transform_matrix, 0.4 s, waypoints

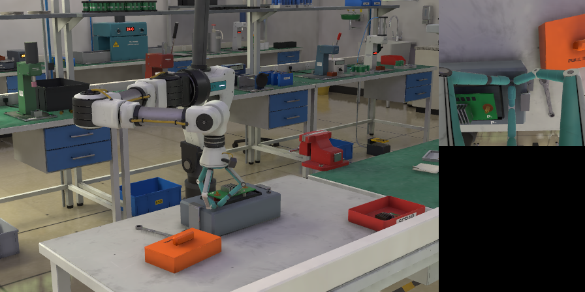R 439 -379 65, 0 1 -100, -63 -78 -1, 9, tips 0 -12 166, 10 5 167, -10 5 167. Base. Camera 1605 -1598 671, -67 71 -23, 73 68 -1
matrix: 0.780 -0.626 0.002 0.439 -0.626 -0.779 0.006 -0.379 -0.002 -0.006 -1.000 0.065; gripper: 0.009; thumb: 0.000 -0.012 0.166; index: 0.010 0.005 0.167; middle: -0.010 0.005 0.167
base: 0.000 0.000 0.000

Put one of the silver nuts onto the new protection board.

matrix: 0.626 -0.780 0.000 0.411 -0.780 -0.626 -0.001 -0.346 0.000 0.001 -1.000 0.098; gripper: 0.000; thumb: 0.000 -0.010 0.166; index: 0.006 0.004 0.165; middle: -0.007 0.004 0.166
